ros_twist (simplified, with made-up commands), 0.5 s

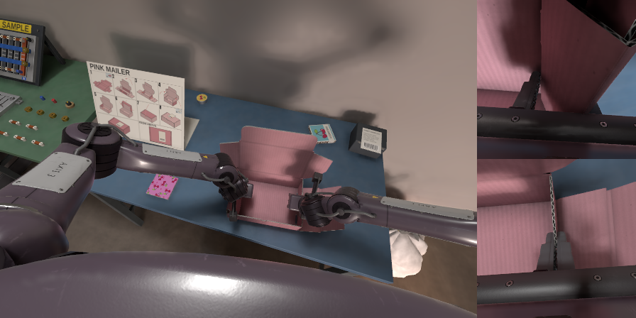R 428 -177 828, 49 -3 -87, -6 -100 0, 2. L 455 50 802, 40 -1 -92, 5 100 1, 42. Base. Head 7 57. Camera 119 8 1543, 54 7 -84, 12 -99 0

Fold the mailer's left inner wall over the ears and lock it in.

right_twist: {linear: {x: 0.001, y: 0.000, z: -0.001}, angular: {x: 0.00, y: 0.00, z: 0.00}}
right_gripper: {position: 0.000}
left_twist: {linear: {x: -0.009, y: 0.018, z: 0.061}, angular: {x: 0.35, y: 0.04, z: 0.01}}
left_gripper: {position: 0.032}
cmd_vel: {linear: {x: 0.000, y: 0.000}, angular: {z: -0.002}}
head: {pan: 0.00, tilt: 0.00}
